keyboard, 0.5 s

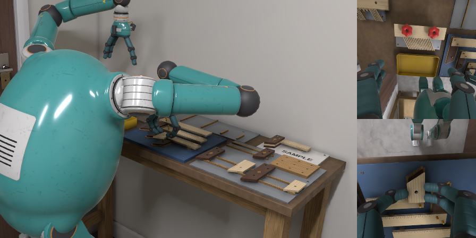R -21 608 1499, -2 100 1, -78 -2 62, 27, tips 0 -23 130, 12 21 131, -12 21 131. L -210 403 1793, 0 100 0, 79 0 -61, 126, tips 0 75 145, 12 -74 147, -12 -74 147. Base. Camera 640, 2 34 94, 100 -5 0

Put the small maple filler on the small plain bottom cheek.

R> f4 s1 i1 l1 x14
